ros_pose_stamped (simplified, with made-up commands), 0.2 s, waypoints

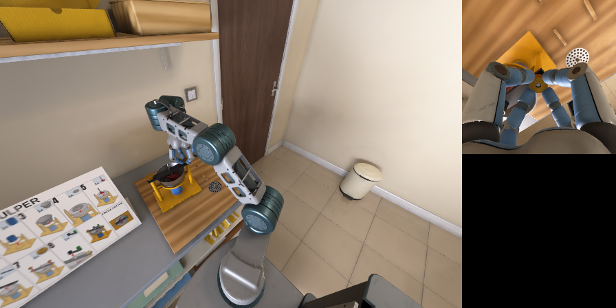R 532 -113 205, 0 0 -100, -100 -2 0, 24, tips 0 -22 156, 21 0 155, 0 20 156, -22 0 156. Base. Camera 0 104 702, 54 -52 -66, -70 -72 0
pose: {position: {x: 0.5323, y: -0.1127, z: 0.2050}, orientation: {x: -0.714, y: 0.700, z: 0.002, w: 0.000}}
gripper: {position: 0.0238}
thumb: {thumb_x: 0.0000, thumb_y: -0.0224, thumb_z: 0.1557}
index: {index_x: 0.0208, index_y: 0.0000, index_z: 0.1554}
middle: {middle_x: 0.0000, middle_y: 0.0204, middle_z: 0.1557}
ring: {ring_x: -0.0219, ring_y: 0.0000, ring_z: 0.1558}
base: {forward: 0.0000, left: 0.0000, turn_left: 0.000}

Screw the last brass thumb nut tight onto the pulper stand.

pose: {position: {x: 0.5324, y: -0.1128, z: 0.2049}, orientation: {x: -0.717, y: 0.697, z: 0.002, w: 0.000}}
gripper: {position: 0.0236}
thumb: {thumb_x: 0.0000, thumb_y: -0.0234, thumb_z: 0.1557}
index: {index_x: 0.0218, index_y: 0.0000, index_z: 0.1554}
middle: {middle_x: 0.0000, middle_y: 0.0214, middle_z: 0.1558}
ring: {ring_x: -0.0229, ring_y: 0.0000, ring_z: 0.1558}
